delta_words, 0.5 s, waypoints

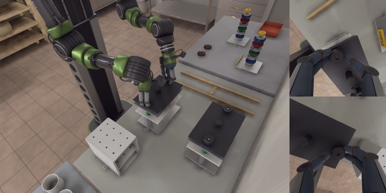R -43 592 535, 0 100 0, -18 0 -98, 32, tips 0 -25 146, 12 25 147, -12 24 147. L 64 594 665, 0 100 0, 30 0 -95, 33, tips 0 25 146, 12 -24 147, -12 -25 147. Base. Camera 800, -6 73 68, 100 9 0

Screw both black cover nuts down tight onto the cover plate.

R right 1 down 1 near 1 tipaway 1 cw 43 close 20t500517494i500488497m500487496 L left 1 down 1 cw 43 close 21t500479492i500516495m500517495 B500500500
